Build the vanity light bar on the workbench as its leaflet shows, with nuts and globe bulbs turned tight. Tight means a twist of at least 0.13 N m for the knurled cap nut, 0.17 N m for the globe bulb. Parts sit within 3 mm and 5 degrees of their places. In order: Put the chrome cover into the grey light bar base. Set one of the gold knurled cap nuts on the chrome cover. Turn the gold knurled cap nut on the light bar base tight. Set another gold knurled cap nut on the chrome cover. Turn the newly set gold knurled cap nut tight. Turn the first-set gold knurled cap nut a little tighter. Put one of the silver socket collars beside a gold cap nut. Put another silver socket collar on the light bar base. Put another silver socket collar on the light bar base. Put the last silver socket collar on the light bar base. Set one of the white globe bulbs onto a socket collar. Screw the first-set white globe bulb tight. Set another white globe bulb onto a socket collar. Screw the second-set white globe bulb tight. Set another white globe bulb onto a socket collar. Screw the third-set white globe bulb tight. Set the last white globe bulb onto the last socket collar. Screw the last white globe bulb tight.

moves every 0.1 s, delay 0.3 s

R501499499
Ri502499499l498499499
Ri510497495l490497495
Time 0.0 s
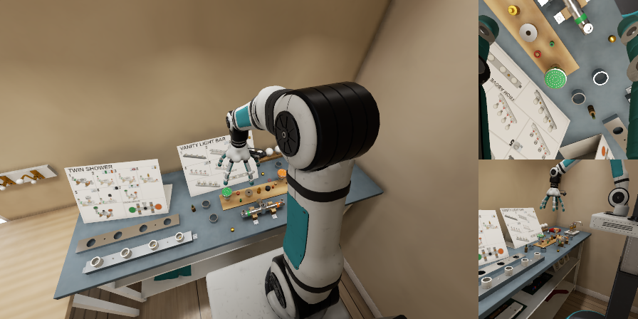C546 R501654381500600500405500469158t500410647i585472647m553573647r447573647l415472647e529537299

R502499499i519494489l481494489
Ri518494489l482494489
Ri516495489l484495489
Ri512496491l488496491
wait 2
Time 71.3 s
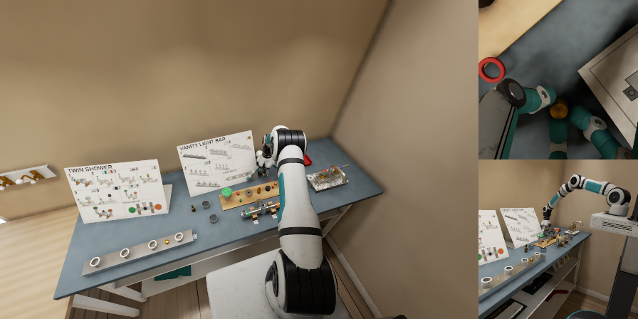C546 R539725434494600494473504596019t500483646i613463629m510514647r490514647l387463629e540599357

Rt500509495i493502506m495493495r505493496l507503506
Rt500509495i493502506l507502506
R501494500i494502505l506502505
R502488502i494502505l506502505
R502482504
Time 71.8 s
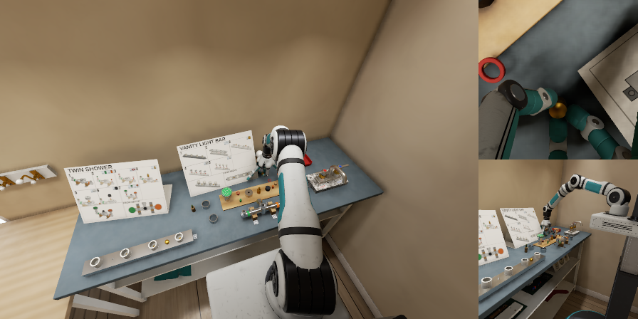C546 R539725434494600494473504596014t500485645i609465633m509512646r491512645l391465633e540599357

R503479504
R502470502
R500459500
R493451495
R484449487
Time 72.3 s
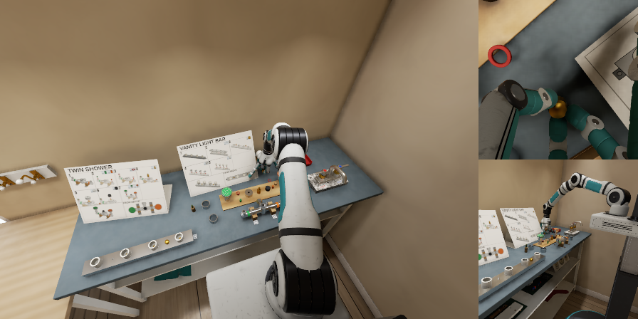C546 R540718435494600494473504596014t500485645i601467639m509512646r491512646l399467639e541596356

R470463477
R458483469499499500500
R451496465499489500500
R449500464500477500500
R450502463499471501500
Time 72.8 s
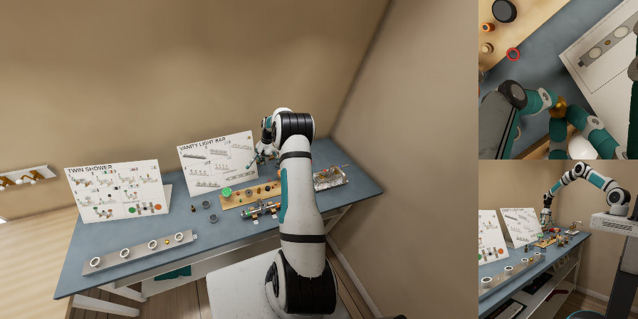C546 R533696430494600495473503596014t500485645i601467639m509512646r491512646l400467640e537577348

R451502463499469501500
R451502464499468501500
R450502463499468500500
R450502464500469500500
R450502464500469501500
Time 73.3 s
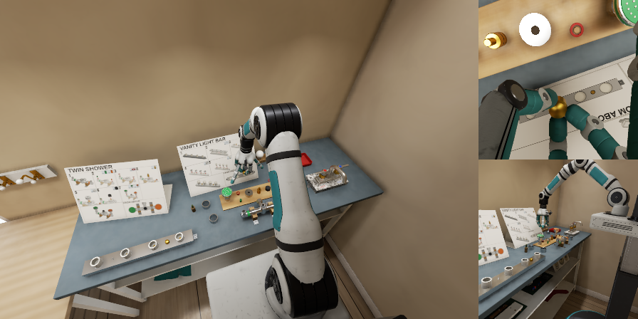C546 R506696411497600492437504578014t500485645i601467639m509512646r491512646l400467640e524567340

R451502464499469501500
R451502464499469501500
R451502463499469501500
R452501463500469501500
R452501464500469501500
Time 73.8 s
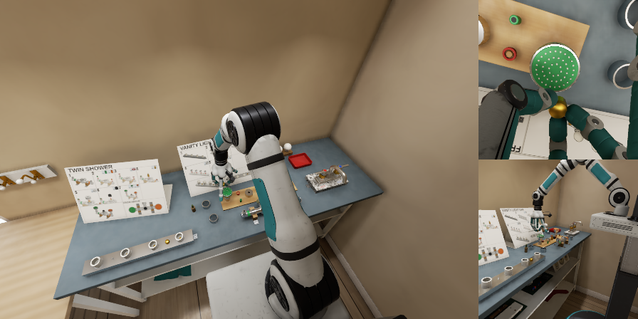C546 R478697392502600491404505528014t500485645i601467639m509512646r491512646l400467640e509563332

R451502464499469501500
R451503463499469501500
R451502464500469502500
R452501464500468502500
R452502463499468501500
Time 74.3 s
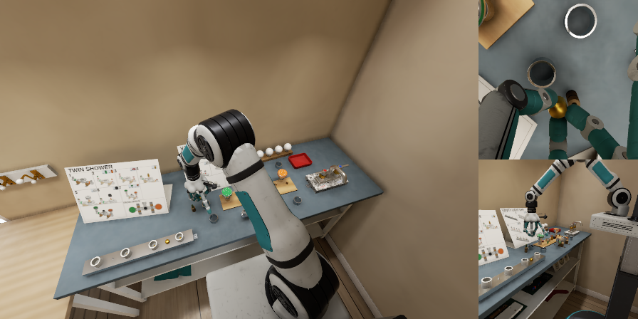C546 R451699372507600493405504470014t500485645i601467639m509512646r491512646l400467640e494563323

R451502463499469501500
R451501464500469502500i499501501m496495497r504493496l501500501
R452501464500469502500
R452502463500469501500
R451502464500469501500
